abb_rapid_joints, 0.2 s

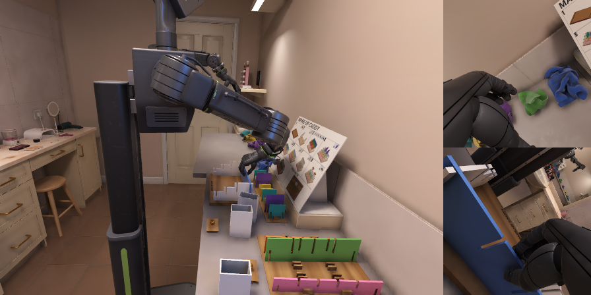R joints 67 -1 -103 56 123 -76 -132, 393 99 87, -6 30 -95, -99 10 9, 4, tips 12 30 104, 19 47 105, 5 47 105, -9 36 47, -18 35 43. L joints 41 118 -35 126 99 -50 23, 388 417 417, 0 0 -100, -100 0 0, 81, tips 13 10 103, 18 -89 104, 3 -89 105, -11 -90 102, -24 -88 86. Torso joints 932. Base. Camera 56 -761 497, 23 93 -30, 97 -23 4
T_ROB_R: MoveAbsJ [67.1,-1.0,-102.7,56.2,123.5,-76.2,-132.4], vmax, fine, tool0;
T_ROB_R: g_MoveTo 4.2;
T_ROB_R: Set_thumb [12.0,30.2,104.4];
T_ROB_R: Set_index [19.0,47.5,104.9];
T_ROB_R: Set_middle [5.0,46.6,105.5];
T_ROB_R: Set_ring [-8.9,36.3,47.1];
T_ROB_R: Set_little [-18.3,34.8,43.1];
T_ROB_L: MoveAbsJ [40.9,118.4,-34.7,125.8,99.4,-50.3,22.6], vmax, fine, tool0;
T_ROB_L: g_MoveTo 80.6;
T_ROB_L: Set_thumb [12.6,10.3,103.3];
T_ROB_L: Set_index [17.8,-89.0,104.3];
T_ROB_L: Set_middle [3.3,-89.5,105.3];
T_ROB_L: Set_ring [-10.6,-90.1,102.1];
T_ROB_L: Set_little [-23.7,-87.8,85.8];
Set_torso [932.3];
Set_base [0.0,0.0,0.0];

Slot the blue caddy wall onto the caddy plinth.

T_ROB_R: MoveAbsJ [68.0,-0.2,-102.4,58.1,123.6,-76.2,-131.3], vmax, fine, tool0;
T_ROB_R: g_MoveTo 12.7;
T_ROB_R: Set_thumb [12.0,25.2,104.5];
T_ROB_R: Set_index [19.0,52.5,104.9];
T_ROB_R: Set_middle [5.0,52.6,105.5];
T_ROB_R: Set_ring [-8.9,34.3,49.1];
T_ROB_R: Set_little [-18.3,34.8,44.1];
T_ROB_L: MoveAbsJ [40.9,118.5,-34.7,125.9,99.3,-50.3,22.6], vmax, fine, tool0;
Set_base [0.0,0.1,0.0];
